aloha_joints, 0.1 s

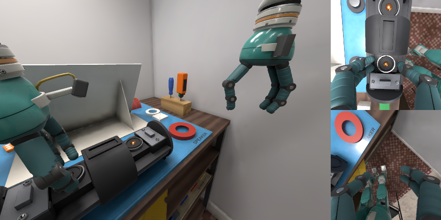R joints 84 75 -70 113 -83 87 -20, 415 -254 986, -1 0 -100, -23 -97 0, 66, tips 0 -42 145, 12 41 147, -12 41 147. L joints 66 57 -58 128 76 -86 117, 358 124 916, 9 -14 -99, -82 -57 0, 51, tips 0 34 146, 12 -33 147, -12 -34 147. Torso joints 485. Base. Head -9 23. Camera 200 -15 1077, 91 -15 -39, -16 -99 0
[1.154, 1.000, -1.015, 2.233, 1.320, -1.508, 2.035, 0.41, 0.000, 0.034, 0.146, 0.012, -0.033, 0.147, -0.012, -0.034, 0.147, 1.472, 1.304, -1.228, 1.969, -1.451, 1.516, -0.347, 0.52, 0.000, -0.042, 0.145, 0.012, 0.041, 0.147, -0.012, 0.041, 0.147, 0.485, 0.000, 0.000, 0.000, -0.164, 0.398]

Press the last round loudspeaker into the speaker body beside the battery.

[1.166, 1.004, -1.004, 2.236, 1.339, -1.517, 2.036, 0.41, 0.000, 0.034, 0.146, 0.012, -0.034, 0.147, -0.012, -0.034, 0.147, 1.472, 1.304, -1.228, 1.969, -1.451, 1.516, -0.347, 0.52, 0.000, -0.043, 0.145, 0.012, 0.041, 0.147, -0.012, 0.041, 0.147, 0.485, 0.000, 0.000, 0.000, -0.164, 0.398]
